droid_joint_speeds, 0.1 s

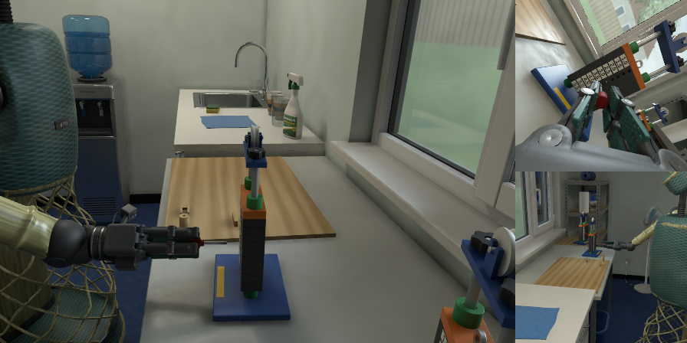R joints 123 67 24 116 -58 43 106, 789 -378 103, 94 34 0, 24 -66 71, 18. Torso joints 619. Base. Camera 1065 -972 494, -23 91 -35, 97 26 4

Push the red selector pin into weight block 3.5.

[-0.02, -0.04, 0.00, -0.02, 0.03, 0.04, -0.04, 0.92, 0.000, 0.000, 0.000, 0.00]
